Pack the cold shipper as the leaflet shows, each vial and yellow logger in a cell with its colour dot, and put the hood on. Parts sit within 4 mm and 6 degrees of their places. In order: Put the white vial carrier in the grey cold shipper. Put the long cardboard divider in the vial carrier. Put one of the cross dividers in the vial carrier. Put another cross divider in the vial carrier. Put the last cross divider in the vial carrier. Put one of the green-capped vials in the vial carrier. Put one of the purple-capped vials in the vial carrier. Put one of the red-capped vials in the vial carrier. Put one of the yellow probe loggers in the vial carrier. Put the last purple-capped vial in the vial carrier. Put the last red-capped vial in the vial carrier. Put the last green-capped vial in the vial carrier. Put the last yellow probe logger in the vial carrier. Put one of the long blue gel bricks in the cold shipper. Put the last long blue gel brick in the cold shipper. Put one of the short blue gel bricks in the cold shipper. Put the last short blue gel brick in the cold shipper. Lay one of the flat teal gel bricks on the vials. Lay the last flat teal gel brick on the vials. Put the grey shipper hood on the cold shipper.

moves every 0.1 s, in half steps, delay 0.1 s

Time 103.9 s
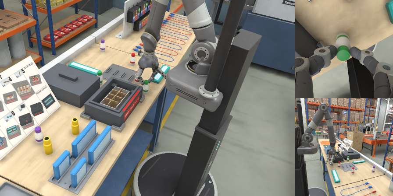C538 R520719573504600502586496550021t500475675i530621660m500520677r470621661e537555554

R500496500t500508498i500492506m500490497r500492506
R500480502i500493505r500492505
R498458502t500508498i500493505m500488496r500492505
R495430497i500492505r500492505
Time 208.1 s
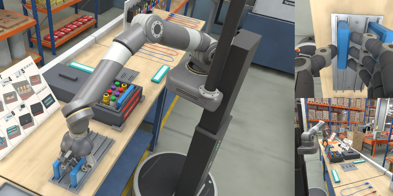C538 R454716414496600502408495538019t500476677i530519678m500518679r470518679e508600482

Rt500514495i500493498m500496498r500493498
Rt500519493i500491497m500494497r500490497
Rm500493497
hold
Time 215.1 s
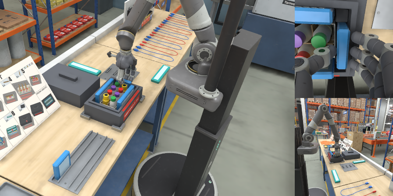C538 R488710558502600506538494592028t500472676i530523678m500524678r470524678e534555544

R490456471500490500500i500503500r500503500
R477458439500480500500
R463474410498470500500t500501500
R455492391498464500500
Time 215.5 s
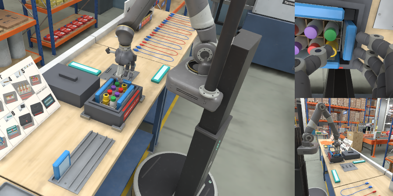C538 R485701549501600506527494596040t500467676i530531678m500530678r470531678e540551539

R453502384498462500500
R453504383498462500500
R455504383498462500500
R455504385498462500500
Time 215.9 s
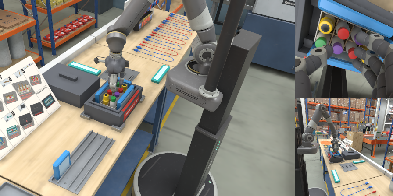C538 R476701526501600505502495600040t500467676i530531678m500530678r470531678e535553533

R455504385498462500500e459524472
R455504385498462502500
R455502385498462502500
R455502383498462502500
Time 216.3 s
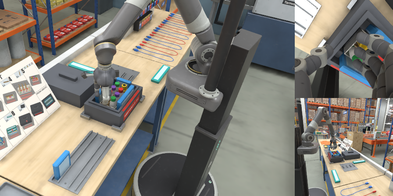C538 R466702501500600505473495596040t500467676i530531678m500530678r470531678e526559525

R455504383498462502500
R455504385498462500500
R455502385498462502500
R453504384498462502500
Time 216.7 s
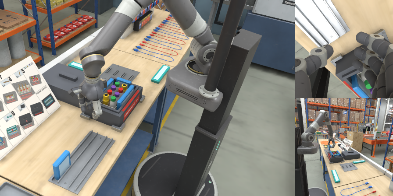C538 R456702474499600504446496584040t500467676i530531678m500530678r470531678e517568515

R455504385500462502500
R455504385500462502500
R455504385500462502500
R454504387500464502500
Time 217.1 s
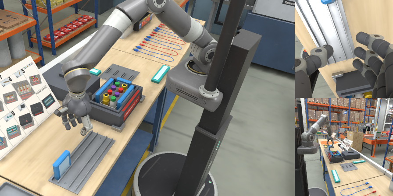C538 R446703449498600503424496564040t500467676i530531678m500530678r470531678e509581503

R458508396497468503500e476580445
R465512412497472503500e482576453
R475516441500480502500
R485518466500488502500
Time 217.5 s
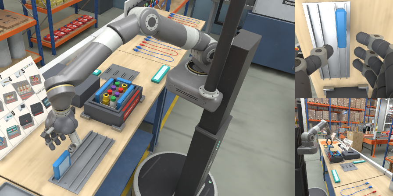C538 R436706424497600502409496541040t500467676i530531678m500530678r470531678e503603487

R493512484498494502500
R497502497
hold
hold
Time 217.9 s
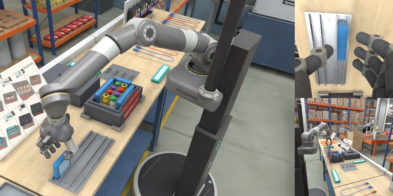C538 R435708421496600502407496538040t500467676i530531678m500530678r470531678e503605486

hold
hold
hold
R502500500
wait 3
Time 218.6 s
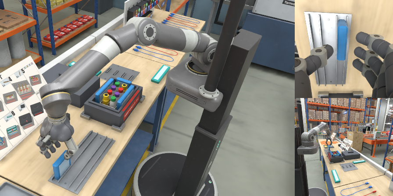C538 R435708421496600501408496538040t500467676i530531678m500530678r470531678e503605486

R502510502t500506500i500495500m500495500r500494500
R502522502
R502532502t500506500i500495500m500495500r500494500
R502532500t500506500i500495500m500495500r500494500
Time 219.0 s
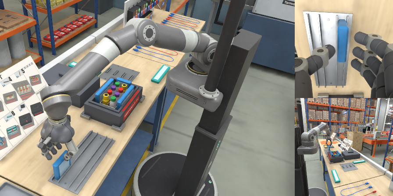C538 R435711421496600501408496538031t500472676i530527678m500527678r470526678e502606486

R502528500t500506500i500495500m500495500r500494500
R500520500t500506500i500495500m500495500r500494500
R500510500t500506500i500495500m500495500r500494500
Rt500501500i500495500m500495500r500498500
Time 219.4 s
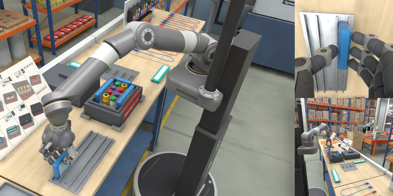C538 R435717421496600501407496538020t500477676i530521678m500521678r470520679e501609485

Ri500499500m500495500
R500500502t500507497i500497499m500498499r500496498
Rt500514495i500495498m500496498r500493497
Rt500519493i500493497m500494497r500491497
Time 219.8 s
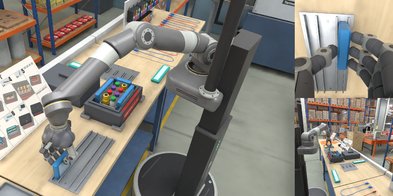C538 R435717421496600501408496538018t500477676i530520678m500519678r470519678e501609486

Rt500517493
Ri500492497m500493497
Rt500516494
Rr500491497
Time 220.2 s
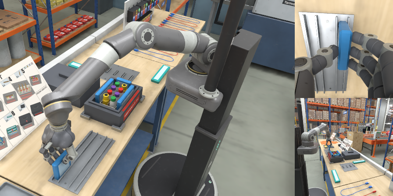C538 R435717421496600501408496538017t500480676i530520678m500520678r470519678e501609486

R500496500
R500478500
R503456507500498500500
R516448539500482500500
R530452577500462498500
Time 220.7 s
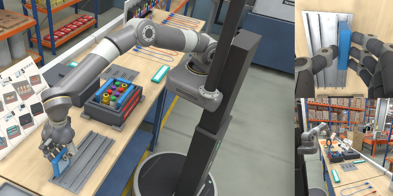C538 R436710424496600501406495532017t500479676i530520678m500520678r470519678e502602489

R538456603500450498500
R543458615500444498500e514408602
R547462616500440498500
R545462617500440498500
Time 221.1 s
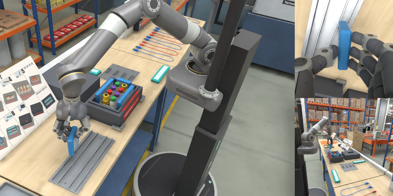C538 R445701448495600499400495491017t500479676i530520678m500520678r470519678e506581511

R545462617501440496500
R545462617501440496500
R545462617500440498500
R545462617500440498500
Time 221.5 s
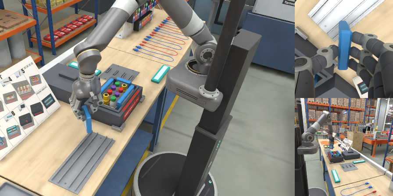C538 R455693474496600498415496448017t500479676i530520678m500520678r470519678e516566531

R545464615500442498500
R542466612500444498500
R539470605500446498500e560470569
R536478594500452498500
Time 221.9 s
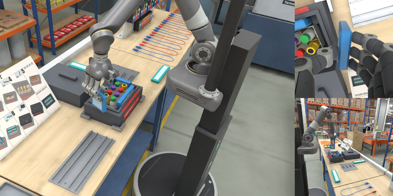C538 R464685498497600496445495417017t500479676i530520678m500520678r470519678e531557547

R525492571500464500500
R514506544500476500500
R506508520
R503502507500498498500
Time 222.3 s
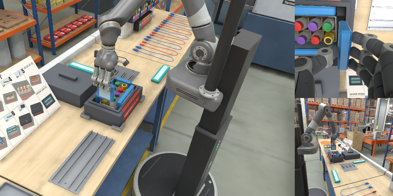C538 R468686509498600495462495408017t500479676i530520678m500520678r470519678e536555554

R500498500
hold
hold
hold
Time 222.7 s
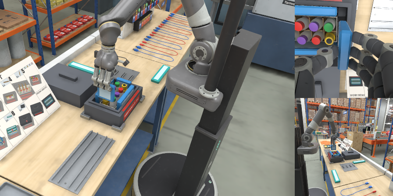C538 R468685509498600495462495408017t500479676i530520678m500520678r470519678e536555554

R502508502500498500500
R503518503498496502500
R503530503
R502538502498498502500
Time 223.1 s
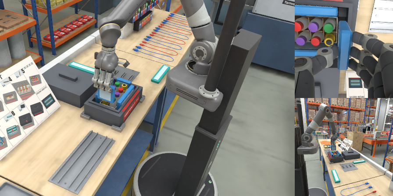C538 R469688510498600495463494407017t500479676i530520678m500520678r470519678e535556554

R500546500
R500550500
R500550498
R500550498
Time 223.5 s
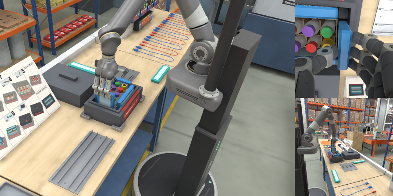C538 R469699510498600494464493407017t500479676i530520678m500520678r470519678e529560555

R500544498
R500538500
R500526500
R500518500
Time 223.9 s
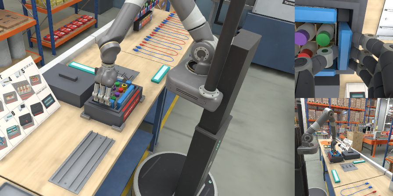C538 R469709510498600494464493407017t500479676i530520678m500520678r470519678e522565555

hold
hold
R502498500
hold
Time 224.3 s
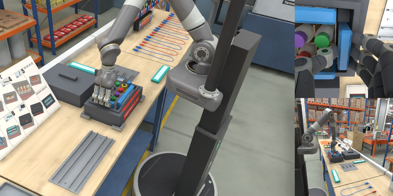C538 R469711510497600494464493407017t500479676i530520678m500520678r470519678e520566554

hold
R500502500t500511496i500493498m500494498r500493498
Rt500504498i500498499m500498499r500498499
Rt500499500i500501500m500501500r500501500
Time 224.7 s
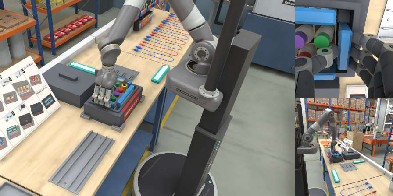C538 R469711509497600494464493407017t500479676i530520678m500520678r470519678e520566554

R500498500t500498500i500502500m500502500r500502500
R498496498t500497500i500503500m500503500r500503500
R497494495t500496500i500504500m500504500r500504500
R499486496t500493500i500505500m500505500r500506500
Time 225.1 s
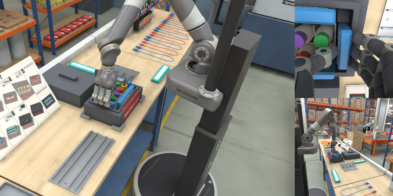C538 R468710509497600494464493407022t500476676i530523678m500522678r470521678e520566554

R500478498t500495500i500503500
R500470500
R498468500
R498480498
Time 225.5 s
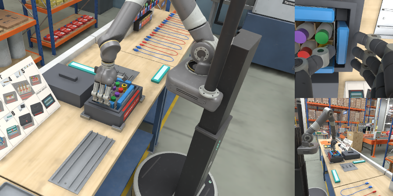C538 R468704509497600494464493407032t500471676i530526678m500526678r470527679e524563554

hold
hold
hold
R506480508500502500500t500496500i500504500m500504500r500504500
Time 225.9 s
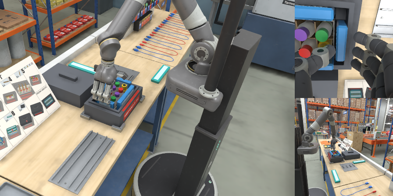C538 R468704508497600494464493407032t500471676i530526678m500527678r470527679e524563554

R512462517500506500500t500488500i500513500m500512500r500512500
R529460544500518500500t500480500i500520500m500520500r500520500
R547468570500528498500t500481500i500519500m500518500r500518500
R559482590500534498500m500512500r500512499
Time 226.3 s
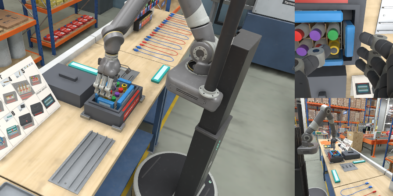C538 R473696515497600494455493411058t500459676i530540678m500540678r470540679e532558555

R567496600500538498500
R571508602501542496500i500502500
R569512602501542496500
R569514602501540496500e549486511
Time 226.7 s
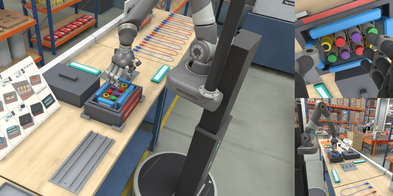C538 R489696540497600495428494431075t500449676i530548678m500548678r470549678e551550557

R570514604501540496500e546490513
R568514604502540498500e541492507
R569512602502540498500
R569512602503540497500
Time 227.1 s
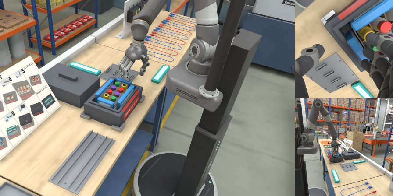C538 R505700563496600497410495456075t500449676i530548678m500548678r470549678e561548560

R569514602503540497500
R569514602502540498500
R569512602502540498500
R569514602502540498500
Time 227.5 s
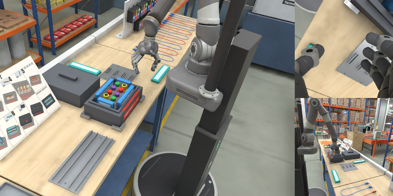C538 R518702583497600498402496483075t500449676i530548678m500548678r470549678e566548563

R567518604502540498500
R567524604502540498500
R567528602502540498500
R566540597502538498500
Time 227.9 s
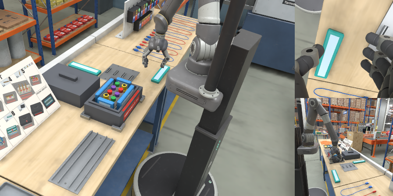C538 R535708608497600499402497517075t500449676i530548678m500548678r470549678e572552575

R561550592502536498500
R547562574502528498500
R533568553502520498500
R518558529502512498500
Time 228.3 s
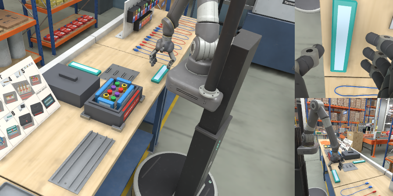C538 R546719624497600500407497538075t500449676i530548678m500548678r470549678e573559587

R507542514
R499522504
R498508500
hold
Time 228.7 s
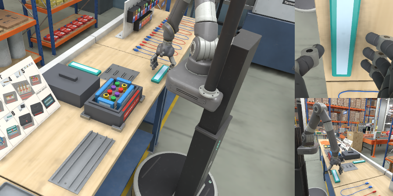C538 R547727627497600501409497541075t500449676i530548678m500548678r470549678e571566596

hold
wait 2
R498500500
R496500499
hold
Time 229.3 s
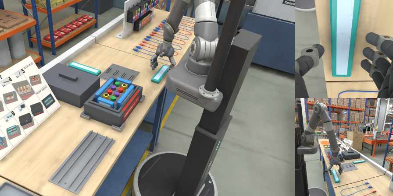C538 R547727626497600501409497541075t500449676i530548678m500548678r470549678e570566596

hold
hold
R500510500t500505500i500495500m500495500r500495500
R500522500
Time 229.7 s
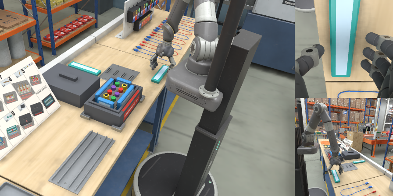C538 R547727626497600501409497541075t500449676i530548678m500548678r470549678e570566596

R498530502i500495500m500495500r500495500
R498534500t500505500i500495500m500495500r500495500
R500528500t500505500i500495500m500495500r500495500
R500520500t500505500i500495500m500495500r500495500
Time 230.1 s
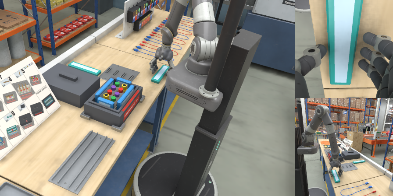C538 R547735626498600501409497541063t500455676i530542678m500541678r470542678e566571601

Rt500505500i500495500m500495500r500495500
R500502500t500501500i500494500m500495500r500495500
Ri500494500m500495500r500495500
Rt500499500i500494500m500495500r500495500
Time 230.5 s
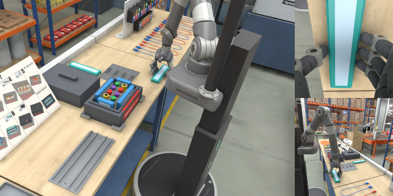C538 R547735627498600501409498541055t500458676i530537678m500537678r470537678e565572601

Ri500499500m500495500r500495500
Rm500499500r500495500
Rt500505499i500497499m500498499r500499499
Rt500513498i500493498m500495499r500496499
Rt500520496i500489498m500491498r500493498
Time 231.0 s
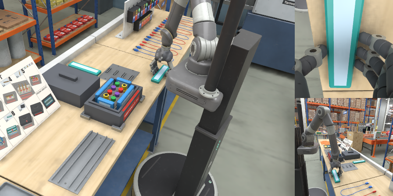C538 R546735627498600501409497541053t500457676i530534678m500534678r470534678e565572601

Rt500521495i500489498m500490498r500491498
R498498500t500521495m500489498r500490498
R498480500i500489497
R497456495
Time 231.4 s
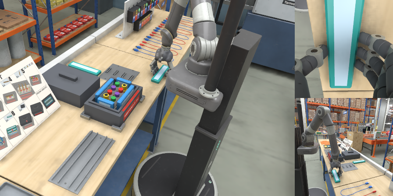C538 R546735626498600501409497541050t500459676i530533678m500533678r470533678e565572601

R488428479i500488497m500489497r500490498
R476412460
R461412438
R447424418
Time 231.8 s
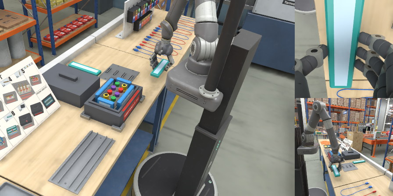C538 R541717618497600502409497541050t500459676i530533678m500533678r470533678e569558584

R439438406
R435448401
R433458396498498500500
R434466395
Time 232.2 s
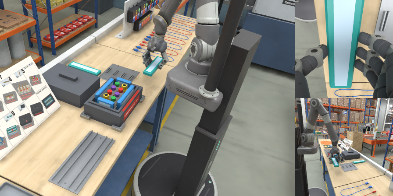C538 R527705597498600502408497540050t500459676i530533678m500533678r470533678e565549565

R432470394
R430472394
R430474394
R429474391498498502500
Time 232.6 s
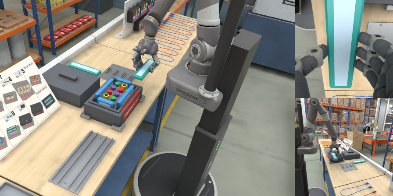C538 R513699573498600502408497540050t500459676i530533678m500533678r470533678e562546551

R429474391e490496473
R430474392
R430478394
R428484393498498502500
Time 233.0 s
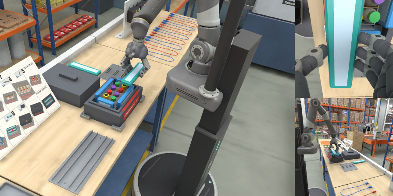C538 R499693552498600502408497539050t500459676i530533678m500533678r470533678e560545546

R434498403
R447512418
R467526447
R483530474
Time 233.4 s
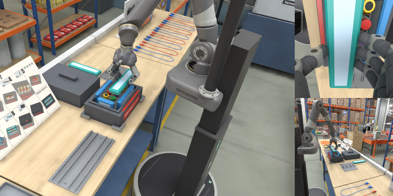C538 R487694533498600502408497538050t500459676i530533678m500533678r470533678e550547545

R494520490
hold
hold
hold
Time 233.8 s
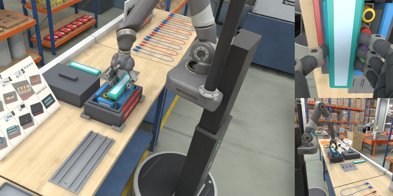C538 R485698530497600501408497539050t500459676i530533678m500533678r470533678e544550546

hold
hold
R500506502
R500514502
R500520502
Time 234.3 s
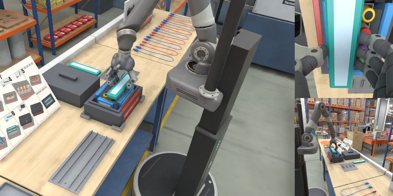C538 R485699531497600501408497539050t500459676i530533678m500533678r470533678e544550546

R500522500
R500518500
R502514500
hold
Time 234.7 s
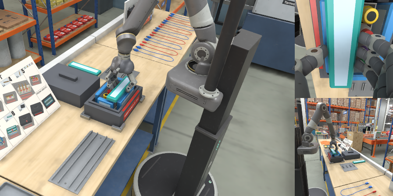C538 R485704531497600501408497538050t500459676i530533678m500533678r470533678e539552547

R500500500
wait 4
R502498500
hold
hold
